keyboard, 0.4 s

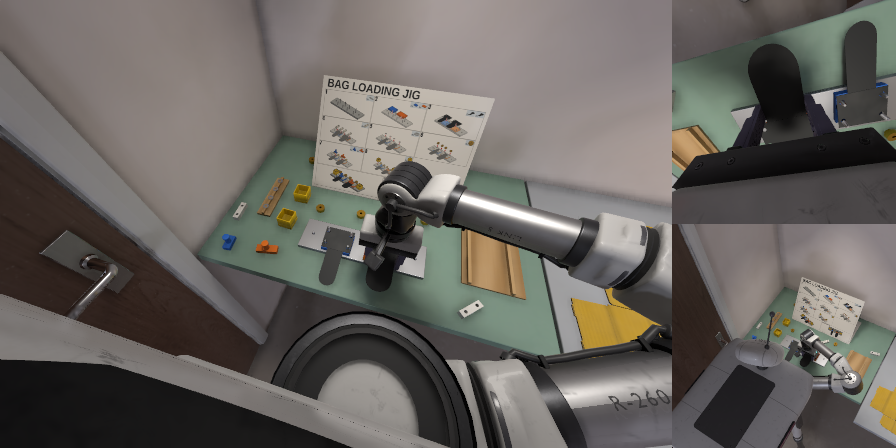R 104 492 262, 0 100 0, -95 0 30, 54. Base. Camera 1375, 0 81 59, 100 0 0

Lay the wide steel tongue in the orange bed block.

> a1 f9 w1 x10
